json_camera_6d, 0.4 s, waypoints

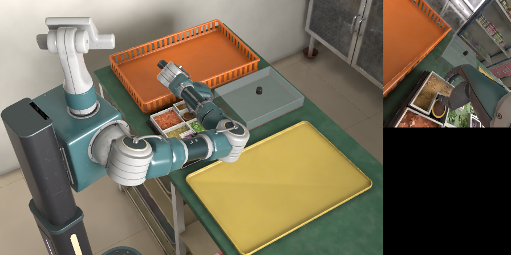R 23 -73 1863, 3 71 70, 86 -37 34, 38, tips 16 21 124, 24 74 125, 5 74 125, -10 43 56, -22 42 51. Base. Camera 1338, -2 -70 -72
{"arm": {"position": [0.023, -0.073, 1.863], "rotation": [-0.505, -0.596, 0.624, 0.863, -0.370, 0.345], "gripper": 0.038, "thumb": [0.016, 0.021, 0.124], "index": [0.024, 0.074, 0.125], "middle": [0.005, 0.074, 0.125], "ring": [-0.010, 0.043, 0.056], "little": [-0.022, 0.042, 0.051]}, "base": [0.000, 0.000, 0.000]}

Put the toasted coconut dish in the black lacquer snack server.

{"arm": {"position": [0.023, -0.073, 1.864], "rotation": [-0.503, -0.572, 0.648, 0.863, -0.373, 0.341], "gripper": 0.023, "thumb": [0.020, 0.057, 0.111], "index": [0.022, 0.055, 0.120], "middle": [0.005, 0.056, 0.119], "ring": [-0.010, 0.042, 0.056], "little": [-0.022, 0.042, 0.051]}, "base": [0.000, 0.000, 0.000]}
